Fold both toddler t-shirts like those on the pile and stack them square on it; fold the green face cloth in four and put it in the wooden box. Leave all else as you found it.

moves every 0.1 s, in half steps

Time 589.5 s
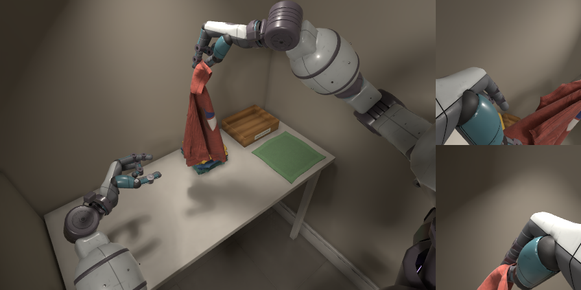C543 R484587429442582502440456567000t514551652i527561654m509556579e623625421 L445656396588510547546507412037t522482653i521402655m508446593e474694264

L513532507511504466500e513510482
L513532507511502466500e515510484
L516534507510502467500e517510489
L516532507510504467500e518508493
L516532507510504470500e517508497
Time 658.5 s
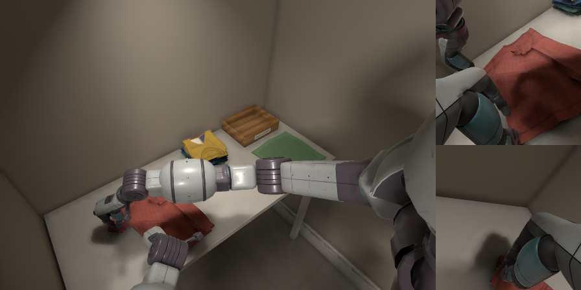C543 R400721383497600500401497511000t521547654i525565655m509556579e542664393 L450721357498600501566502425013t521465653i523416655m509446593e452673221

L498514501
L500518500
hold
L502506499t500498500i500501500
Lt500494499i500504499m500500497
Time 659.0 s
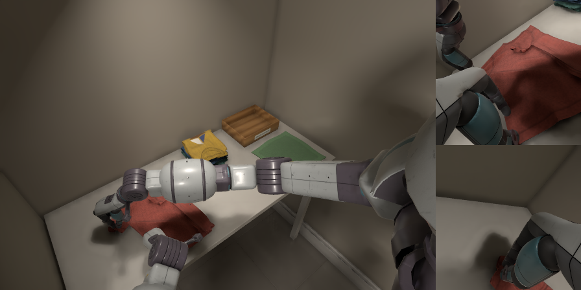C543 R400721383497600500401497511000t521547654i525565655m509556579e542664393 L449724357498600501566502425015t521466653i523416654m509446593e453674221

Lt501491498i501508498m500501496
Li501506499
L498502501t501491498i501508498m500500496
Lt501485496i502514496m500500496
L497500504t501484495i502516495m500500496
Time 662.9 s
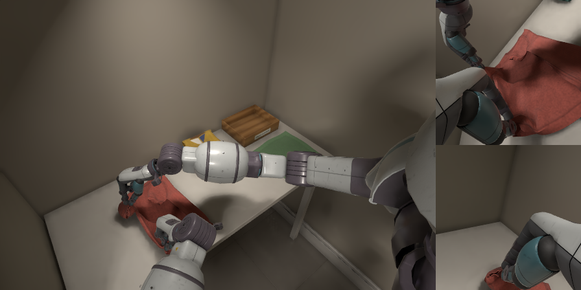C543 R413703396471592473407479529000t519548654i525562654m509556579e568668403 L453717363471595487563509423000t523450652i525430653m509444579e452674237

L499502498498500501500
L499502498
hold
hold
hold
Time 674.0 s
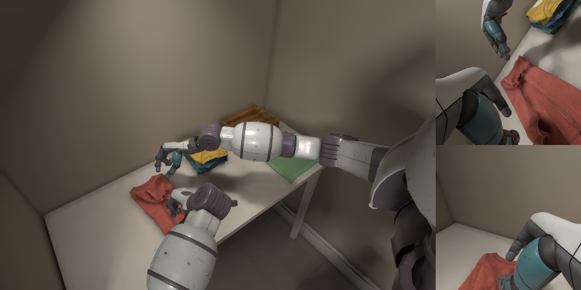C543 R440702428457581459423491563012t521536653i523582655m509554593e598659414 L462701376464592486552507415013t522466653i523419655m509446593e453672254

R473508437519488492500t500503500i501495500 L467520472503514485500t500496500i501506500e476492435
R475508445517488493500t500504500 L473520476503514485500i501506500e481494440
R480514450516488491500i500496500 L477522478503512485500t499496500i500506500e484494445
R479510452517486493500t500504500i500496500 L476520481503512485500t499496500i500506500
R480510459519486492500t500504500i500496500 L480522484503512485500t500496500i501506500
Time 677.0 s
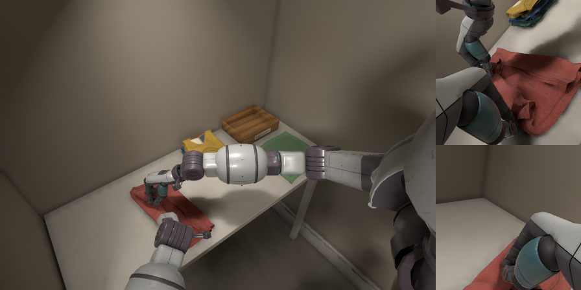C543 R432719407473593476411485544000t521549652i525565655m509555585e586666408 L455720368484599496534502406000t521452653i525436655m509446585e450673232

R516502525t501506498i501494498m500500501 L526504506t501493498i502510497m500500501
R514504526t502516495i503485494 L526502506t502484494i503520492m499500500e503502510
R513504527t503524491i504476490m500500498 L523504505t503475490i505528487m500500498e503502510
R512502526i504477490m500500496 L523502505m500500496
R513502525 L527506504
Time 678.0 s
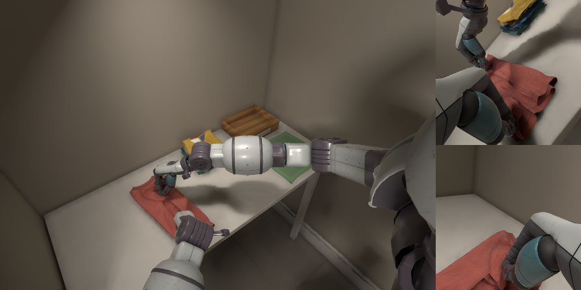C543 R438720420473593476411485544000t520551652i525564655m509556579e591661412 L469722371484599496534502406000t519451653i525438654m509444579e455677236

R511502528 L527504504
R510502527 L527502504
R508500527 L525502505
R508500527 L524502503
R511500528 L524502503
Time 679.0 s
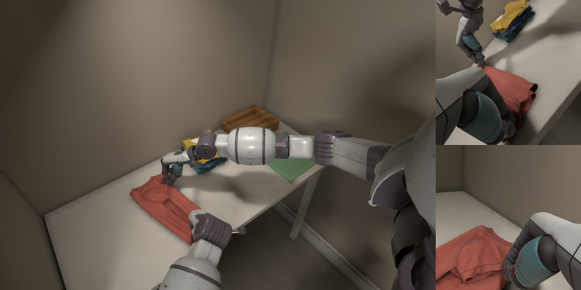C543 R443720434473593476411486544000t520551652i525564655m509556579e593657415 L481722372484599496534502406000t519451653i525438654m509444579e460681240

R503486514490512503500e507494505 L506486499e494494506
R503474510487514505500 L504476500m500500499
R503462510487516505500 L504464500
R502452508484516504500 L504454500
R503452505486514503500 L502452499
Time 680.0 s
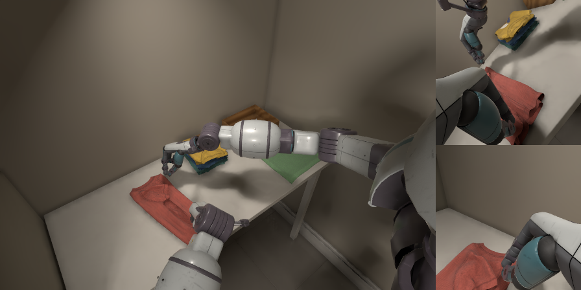C543 R444709436465588467420490559000t520550652i526566655m509557576e597655417 L482711372484599496534502406000t519451652i525437654m509443576e458679243

Rm500498506 Lt502501499i501499500m500500499
Ri500499500m500498506 Lm500501504
Rt501501500m500499505 L502500499t501500499m500502506
Rm500500503 Lm500502507
Rt502510497i502490496m500500503 Li500497501m500501505
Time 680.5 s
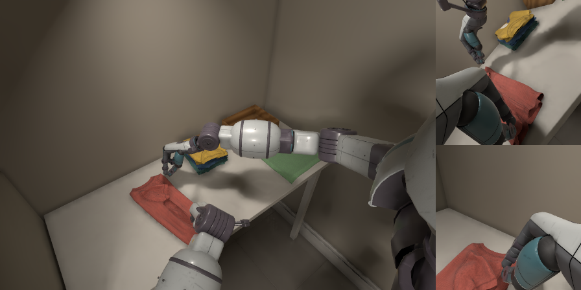C543 R444709436465588468420490559000t520549652i526566655m509555584e597655417 L482711372484599496534502406000t520455652i527439654m509446582e458679243

Rt503519493i503481492m500501500 Lm500500503
Rt503519493i503481492m500500496 Lm500500502
Rt501511496i500490496m500500496
R496500502500502500500t501506498i496494497m500500499 L482496505501498497500t501499500i500496501m500500501
R489500506497504499500t502489501i493508501m500499505 L450490516503490494500t501507501i499487502m500500504e485486501
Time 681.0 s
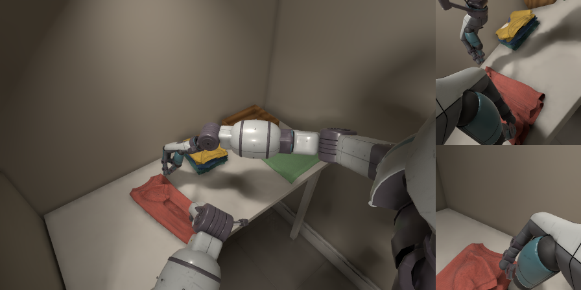C543 R443709437465588468420490559000t516556649i530561654m509555582e597655417 L480710372485599496535502406000t520455652i527437655m509446585e458679243

R484500509497506499500t503475503i496521503m500499509 L423484526506486490500t501515501i498479502m500500507
R482500510497506499500t502473503i497525503m500499509 L414482531509484491500t500517501i496476501m500500507
R484504509497506499500t502480502i497523502m500501507 L418486533509484491500
R486500508496506500500i497511500 L421488534509482491500t500505500i498492498
R486500508496506500500t502497501i497504499 L422490537509482491500e490488519
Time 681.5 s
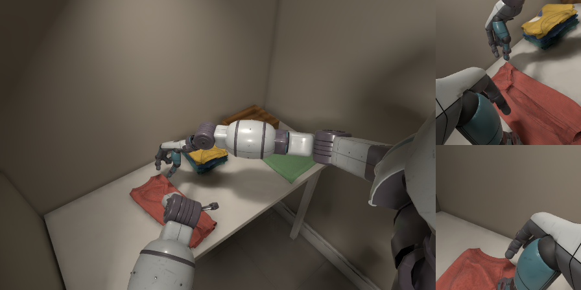C543 R439708439463587466423492564023t520528652i525588656m509555593e593656416 L460707381494600501549503413022t521471653i523413655m509446593e455675245

R486500508497506499500t501500501i498500499 L423492539507484492500t501500500
R486500508497506499500 L425494543507484492500
R487500505497504499500i499499500 L431498544507486492500
R488502504497504499500t500501500 L433500548506486494500t500499500
R488502502499504498500 L434500550507488496500i499501500
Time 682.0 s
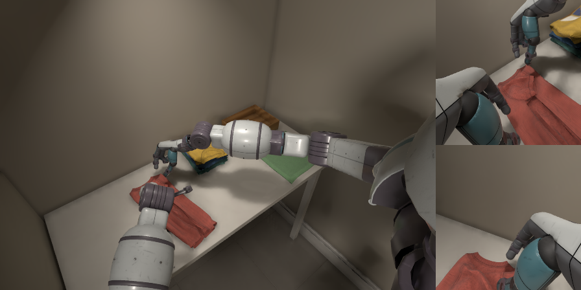C543 R436709440463586466426495567022t521528653i523587655m509555593e589657415 L442706392502600505560503420021t521471653i523413655m509446593e453673252

R488502504499504498500t501501500 L435502551505490497500e494482544
R488506504499504498500 L435508551504492495500e493478547
R488508502 L435508556503492496500e496478552
R488508502499504498500 L437512557504490495500e503480555
R488510499 L440514557505490497500
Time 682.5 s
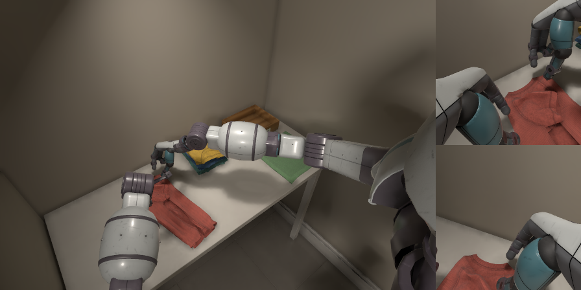C543 R433710441463586466428497569022t521529653i523587655m509555593e585658414 L426708406506599508566502425021t521471653i522413655m509446593e453667265

R489506501499504498500 L439514560504490498500
R491508500 L440516562504490498500
R491510500497504499500t500501500 L444520564505490497500
R491508500 L455516552
L479508528503496501500
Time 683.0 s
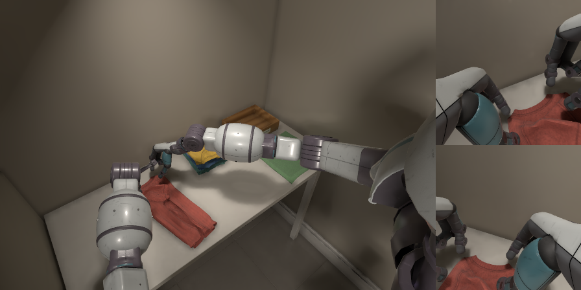C543 R430712441463586466430498571021t521530653i523587655m509555593e582659413 L413712421509599511571502430021t521471653i522413655m509446593e455660283

hold
hold
hold
R498514501499498498500t500501500i500497499 L498514505499500498500t500499500i500503500
R498530501498498496500i500496499 L495530512496502497500i500502500
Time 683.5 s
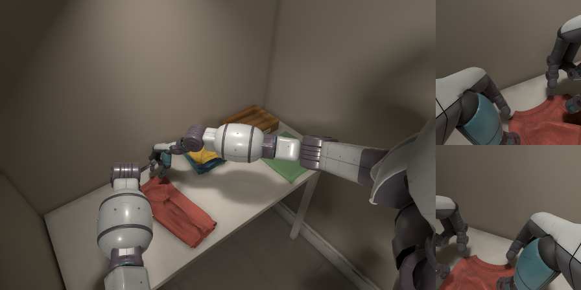C543 R430714441464586465429499571020t521530653i523586655m509555593e581659413 L413713421509599511572502430020t521470653i522415655m509446593e456660284

R496536502495498496500t501505499i501492498m500500498 L496536514495502496500t501494499i501507499m500500499
R496532502495498496500t500502500i500499500m499500500 L497530511495500496500t500499500i500502500m499500500
R498524501496496497500t500503500i500498500m500500499 L497522506496500497500i500502500
R499524498t500508499i500494499m500500497 L500520504496500497500t500495499i501506499m500500498
R500520500499498498500t500499500i500502500m500500501 L500522500t500499500i500499500m500500501
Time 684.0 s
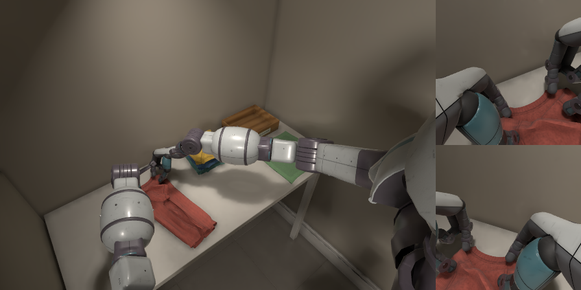C543 R430721441467586462428502569010t522537652i523579654m509555590e578660411 L412721423512599507571496430012t522466652i523421654m508446592e458658290

R500520500t499498501i499503501 L500520500m500500501
R501516502i499505501m500500502 L498518501
R500514500i500501500 L498512501
R500508500 L500508500
Le495498496
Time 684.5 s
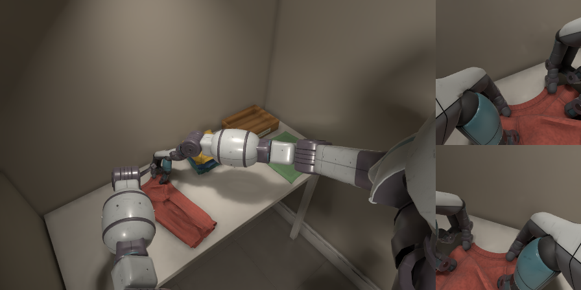C543 R430724441467586462427503569016t521533654i523583654m509555593e576661410 L412724423512599507571497430015t522467653i523418655m508446593e460658291

hold
Rt500500499 Lt500501501
hold
Rt500505500i500498501 L502502499t500498500i500503500
R502500499t500504500i500497500 L503502496t500495500i500504500
R503500496t500504500i500496500 L504504495t500495500i501505500
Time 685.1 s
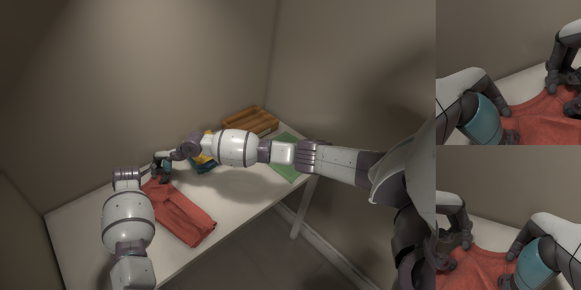C543 R430724441467586462427503569012t522536653i523582655m509555593e577661410 L413724423512599507571497430012t521465653i523419655m508446593e459658290

R504500495t500505500i501494500 Lt500496500i501505500
R503500496 L503502496t500495500i501505500
R504500498t500504500i501495500e506494503 L504502495t500495500i500505500
R503500496t499504500i500494500 L504504495t500495500i500505500
R503500496t499505500i500495500 L503502496t500495500i500505500
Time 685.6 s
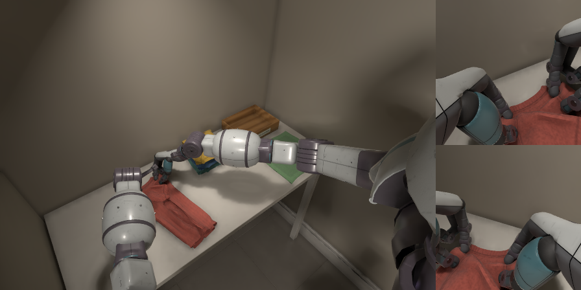C543 R431724440467586462427503569004t522541653i524575655m509555593e578661411 L414723422512599507571497430003t521459654i524425655m508446593e459659289

R504504495i500495500 L503504496t500495500i501506500
R505502497t500505500i501494500 L503504494t500494500i501506500
R504502498t500505500i501494500 L504504495t500494500i501507500
R503502496t500505500i501494500 L504504495t500493499i501508499
R501500497t499505500i501493499 Lt499493499i501509498
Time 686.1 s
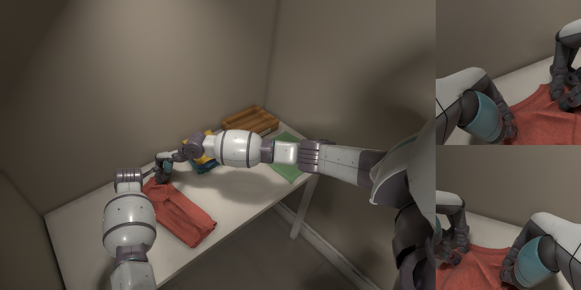C543 R432724439467586462427503569000t522547654i525568656m509555593e580661411 L415723421512599507571497430000t522453654i524431656m508446593e459660288

Rt499506499 Lt500497499i501505499
Rt500507498i501492498 Lt500487496i502514496m500500498
Rt501515494i503483494m500500497 Lt502477492i504523491m501501496
Rt502524491i505474490m500499496 Lt502471489i505530488
Rt502528489i505471488 Lt502470488m500500496
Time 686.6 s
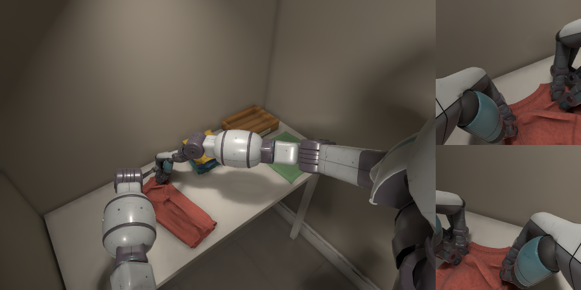C543 R432724438467586462427503569000t522548654i525567656m509555590e580661411 L415723421512599507571497430000t523454655i528435655m509446590e459660288

Rm500500496 L502504499t501468488i502528487m500500496
Rm500500496 Lm500500496
Rm500500496 Lt503469488m500500496
Ri505472488m500500496 Lm500500496
R500502500m500500496 Lm500500496
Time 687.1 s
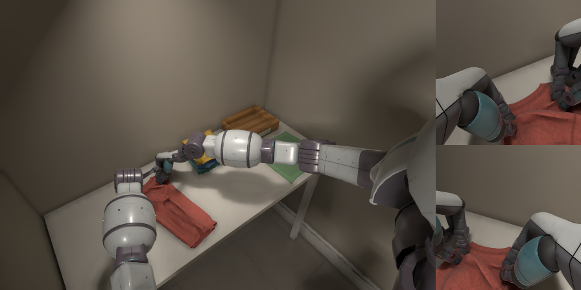C543 R432724438467586462427503569000t522548654i525566655m509554584e580661411 L415723421512599507571497430000t522452654i526432656m509446584e459660287

Rm500500496 Lm500500496
R500500500m500500497 Lm500499497
R501490497m500501497 L502494499
R503478494 L504480495m500498499
R504468491501500502500m500501499 L508470493503500501500m500499499
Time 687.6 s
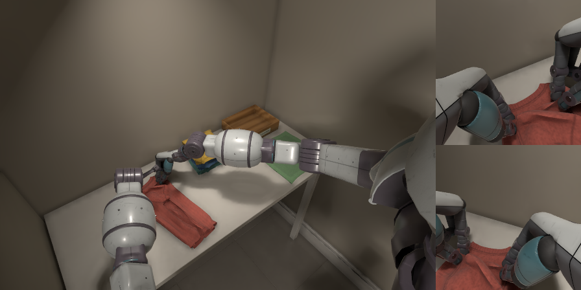C543 R433722438467586462427503569000t522548654i525566656m509555579e581661411 L415722421512599507571496430000t522452654i526432656m509445579e458660286

R506466490504500503500 L510466493504502503500
R509468488505500504500 L512470489505502504500
R514468488507500508500 L514470488507500508500
R516470487510500510500 L516472487510500510500
R516472487510500510500 L517472486510500510500
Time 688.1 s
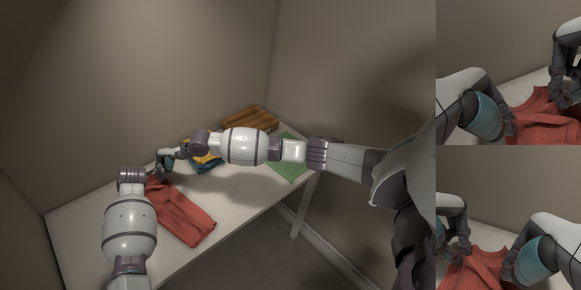C543 R435714435463586467428495569000t522548654i525566656m509555579e588661412 L418714418507599513571504430000t522452654i526432656m509444579e457664279

R512482489507500508500 L512480489508500507500
hold
hold
R498502501
L501502502
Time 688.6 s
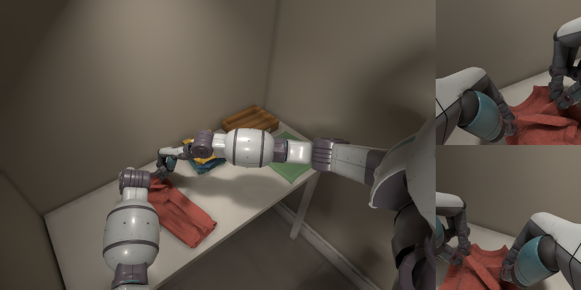C543 R437712434460586469428491569000t522548654i525566655m509555579e591661412 L419711417503599516571509430000t522452654i526432656m509444579e457666275

hold
hold
hold
hold
R502498499 L502498499
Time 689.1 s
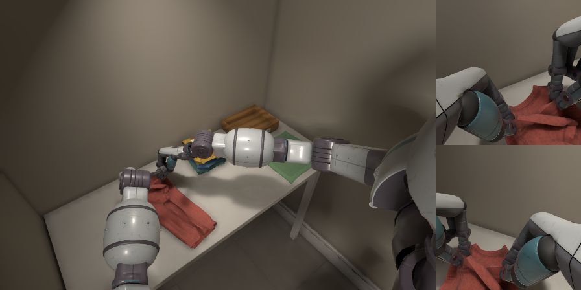C543 R436711434460586469428491569000t522548654i525566655m509555579e591661412 L420711417504599516571509430000t522452654i526432656m509444579e457666275

R510482490505500504500 L512480489503500505500
R521462480508500507500 L522462477507500508500e491512462
R528454471509500509500 L531454469509500509500
R530454468510500510500e549500498 L532456467509500509500
R532466467510500510500 L536466467510500510500
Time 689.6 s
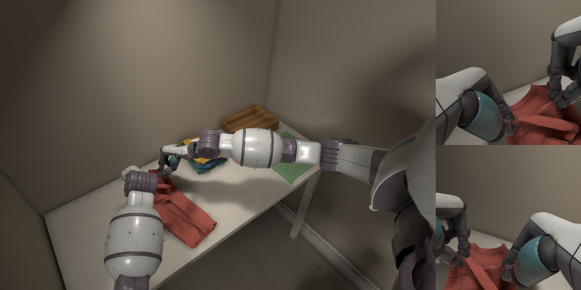C543 R441703429455585474429483568000t522548654i525566655m509555579e600662412 L425703412498598522570517431000t522452654i526432656m509444579e456669267

R535474468510500510500 L536474467510500510500
R537478464510498510500 L540478465510502510500
R541480462510498510500 L541480462510502510500
R543482458511500512500 L546484459510500510500e513526448
R545486457511500512500 L548488458511500512500e515526448
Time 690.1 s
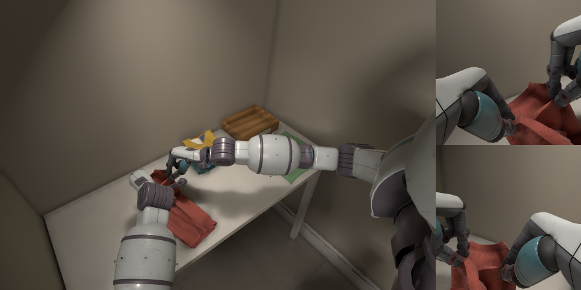C543 R451697421447583483431469566000t522548654i525566655m509555579e614665407 L434697403489594531568530433000t521452654i526432656m509444579e458676254

R545492457511500512500 L546492459511500512500e520528448
R544498460510500510500 L546498459511500512500e526530447
R544510456510500510500 L546508459510500510500
R545514457511500512500 L548516458510500510500
R544520456511498512500 L548522458511500512500
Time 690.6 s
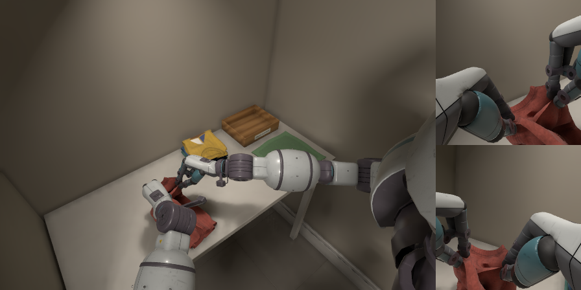C543 R462697411439578491435456562000t522548654i525565655m509555579e628672396 L446696393480589540564543436000t521452654i526432656m509444579e465684240

R543524458511498512500 L546524459511500512500
R541526462510500510500e547536431 L542526464511500512500e536526449
R536530467510500510500e542536427 L537528468510500510500e535522451
R532532471510500510500e535534426 L534534470507500510500
R530536472509500509500 L532536471507500510500
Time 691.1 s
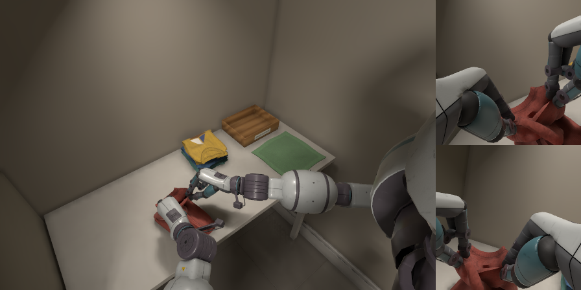C543 R471702403432573497439446558000t522547654i525565655m509555579e640681378 L455702384472584547560554441000t521452654i526432656m509444579e475691227

R529540473507500508500 L531540474507500508500
R525540475507500508500 L528540476508500507500
R524542478507500508500 L525540479508502507500
R522540481507500508500 L522540481507500510500
R518534483507500508500 L518534483507500508500
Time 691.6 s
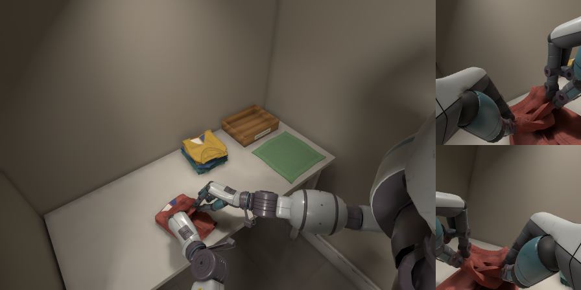C543 R478712396427568501443438554000t522547654i525565655m509555579e645688360 L462712378466578553555562445000t521452654i526432656m509444579e486696219

R514528488506502506500 L516530487506500506500e528510480
R511524492506502506500 L510524490506500506500e521506484
R508520493505500504500 L510522493505500504500
R506514494 L507514496504500503500
hold
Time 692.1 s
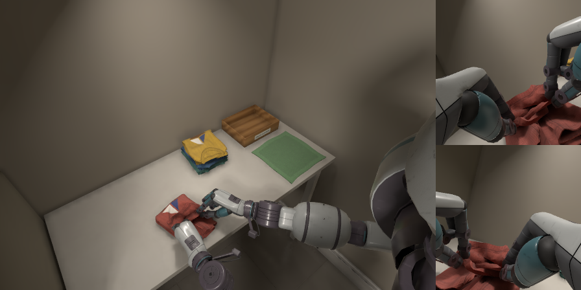C543 R480717394424565504446433551000t522547654i525565655m509555579e646692348 L465717376463574556553567447000t521452654i526432656m509444579e491698215

hold
hold
hold
hold
L502500499
R504500498 L504500495
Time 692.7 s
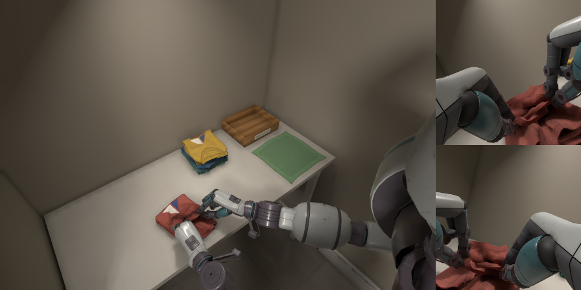C543 R481718394424565504446433551000t522547654i525565655m509555579e646692348 L465718376462574556552567448000t521452654i526432656m509444579e492698215

R508502493 L508500493
R510502490 L510502490
R512502489 L510502490
R510502490 L510502490
R509502491 L510500493
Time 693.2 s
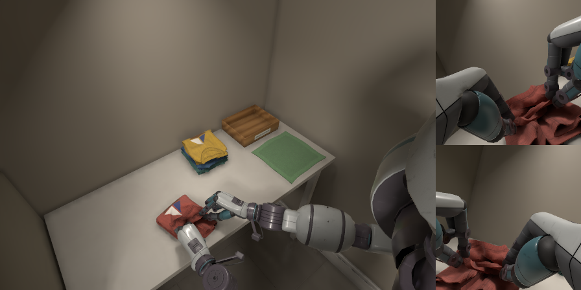C543 R483718392424565505446433551000t522547654i525565655m509555579e648691345 L467718373462574556552567448000t521452654i526432656m509444579e493698213

R506500494 L508502493
R504500498
hold
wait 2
R498500501 L498498501
R498498501t502523491i504478491m500500502 L499498503t502477491i503525490m500500502
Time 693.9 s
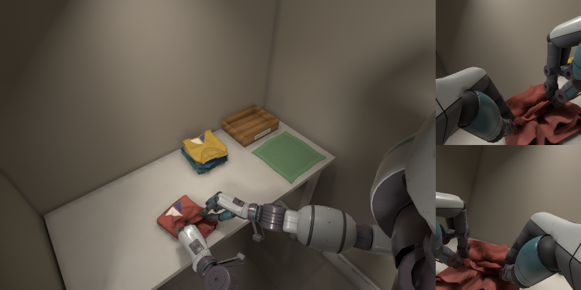C543 R484718391424565504446433551000t522547654i525565655m509555579e648691345 L468718373462574556552567448000t521452654i526432656m509444579e494698212

R496496502t501508496i501495497m500499507 L497496504t501493496i500506497m500501507
Rt500493499i498513501m500501509 Lt500508499i497490500m500501511
R496496502t500489499i499513499m500499511 L496496502t499512499i496488499m500499509
Rt500487500i498515499m500500507 Lt500513500i497487499m500500507
R499498503t500493500i499507499m500500503 L498498501t500507500i499494499m500500504
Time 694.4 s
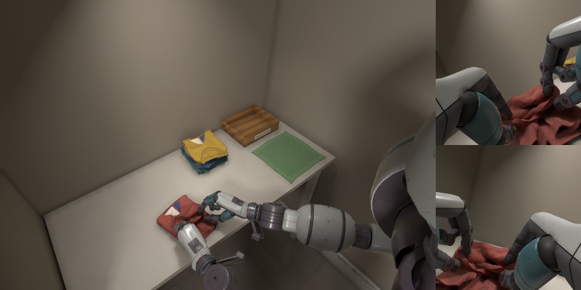C543 R483717392424565504446433551007t521538653i524578654m509554591e648691346 L467717373462574556552567448008t521462653i523421655m509445590e494698213

Ri499502500m500500502 Li500499500
Ri500499501
Rt500501500 Lt500499500
hold
R503498496 L504498498
R512492489 L512492489e497498490
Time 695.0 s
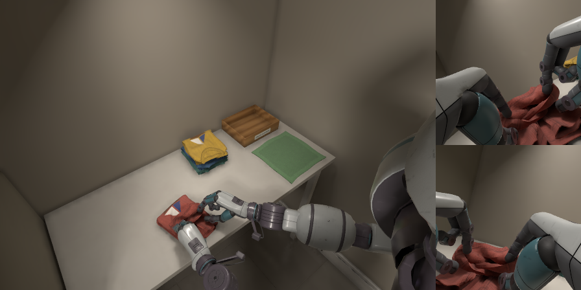C543 R483717392424565504446433551010t521537653i523580655m509554593e648691346 L468717373462574556552567448010t521463653i523420655m509445592e494698213

R521488484 L517488482
R524484482 L519484481
R520484487 L516482484
R514482492 L512482489
R507482496498500496500 L506482494496500497500
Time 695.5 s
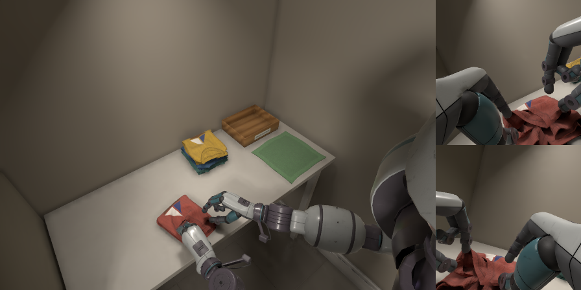C543 R488713388424565505446433551010t521537653i523580655m509554593e654689343 L472713369462574556553567448010t521463653i523420655m509445592e494698209

R500478500493500492500 L500480500491500491500
R495476503486500487500 L497474504487500484500
R494474506482500484500e507458601 L494474506484500484500
R492472507483500482500 L493472508482500483500
R491470509484500484500 L491470509482500483500e455486538
